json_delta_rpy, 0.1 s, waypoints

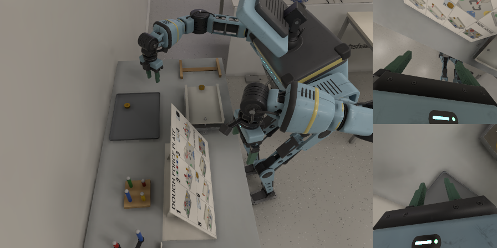R 635 -273 93, -1 1 -100, -60 80 1, 46. L 435 349 287, 0 0 -100, 0 -100 0, 110. Base. Camera 730 787 1006, -15 -61 -77, -97 25 -1

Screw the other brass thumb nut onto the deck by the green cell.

{"right": {"position": {"x": 13.1, "y": -7.3, "z": -15.0}, "rotation": {"roll": 0.4, "pitch": -0.3, "yaw": 9.5}}, "left": {"position": {"x": -0.7, "y": -0.1, "z": 0.6}}, "base": {"forward": -0.1, "left": 0.2, "turn_left": 0.0}}
